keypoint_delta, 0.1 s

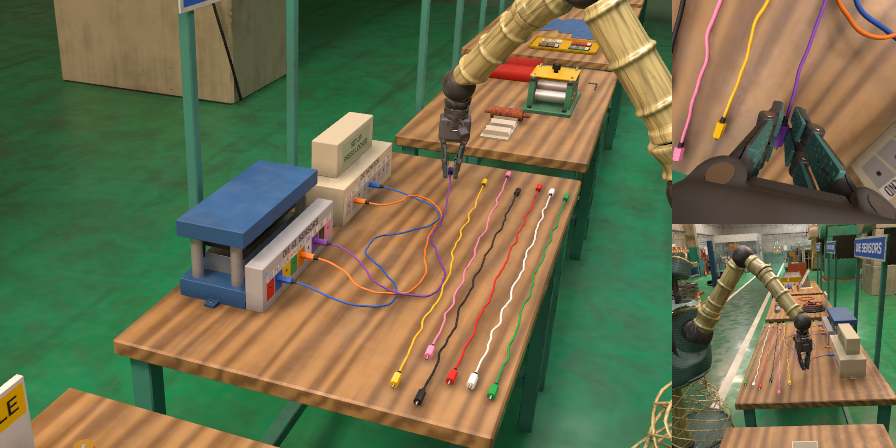R 324 801 2083, -1 100 0, -99 -1 14, 13. Base. Camera 1715, 1 42 91, 100 -2 0

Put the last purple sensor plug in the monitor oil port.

R474485476487499505513500492 B500500500
